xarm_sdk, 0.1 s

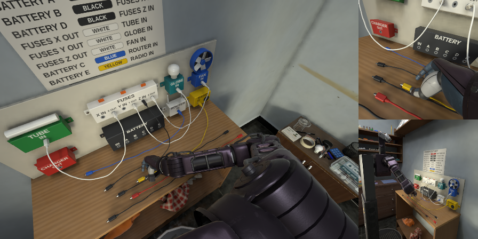R 398 -90 851, 6 49 -87, 99 -11 0, 12, tips 12 22 104, 13 57 105, 6 37 62, -8 33 56, -18 33 50. Base. Head -37 50. Camera 111 -49 1500, 51 -38 -77, -60 -80 0
arm.set_servo_cartesian([398.2, -90.4, 850.6, 179.9, -29.6, 83.7])
arm.set_gripper_position(128)
arm.move_thumb(12.2, 22.0, 104.2)
arm.move_index(12.6, 56.7, 105.3)
arm.move_middle(5.5, 36.7, 62.0)
arm.move_ring(-8.4, 33.4, 55.7)
arm.move_little(-18.3, 32.9, 49.7)
base.move(0.0, 0.0, 0.0)
head.move(-37.1, 50.4)

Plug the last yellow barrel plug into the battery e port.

arm.set_servo_cartesian([398.3, -91.1, 844.1, 179.6, -29.5, 83.7])
arm.move_thumb(12.3, 22.1, 104.2)
arm.move_index(12.5, 56.5, 105.3)
arm.move_middle(5.5, 36.8, 62.2)
arm.move_little(-17.9, 32.9, 49.1)
